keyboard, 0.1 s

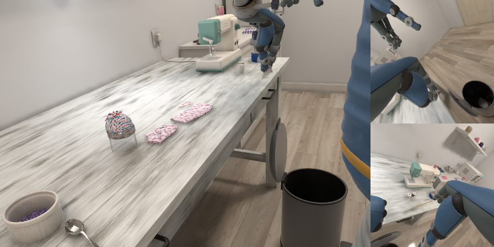R 419 62 1174, 0 100 0, -30 0 95, 154, tips 26 -17 196, 37 167 198, 7 168 200, -22 168 194. L 261 250 1040, -2 99 12, -68 7 -73, 0, tips 28 -61 197, 30 -88 199, 11 -73 101, -19 -69 90. Camera 1113, -4 40 92, 99 10 0

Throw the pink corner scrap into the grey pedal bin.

L> d20 f11 s4 q1 index 1 1 0
